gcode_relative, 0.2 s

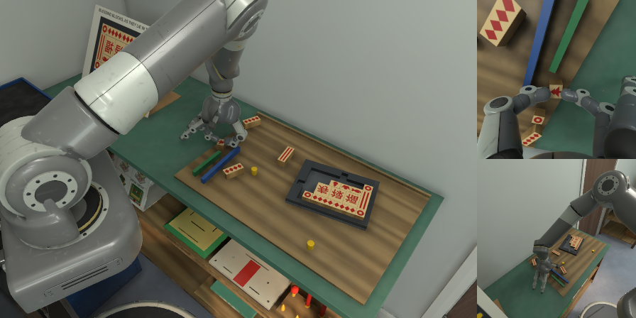R 516 330 33, -3 4 -100, -67 74 5, 16, tips 0 -22 158, 30 119 162, 0 18 160, -30 119 162. Camera 124 -485 805, 36 64 -68, 87 -49 0

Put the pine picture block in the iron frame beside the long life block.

G91 G1 X-0.1 Y0.1 Z4.7 A0.0 B0.0 C0.0 S1.1
M100 (index) 0.0 -4.0 2.5
M100 (ring) 0.0 -4.1 3.5
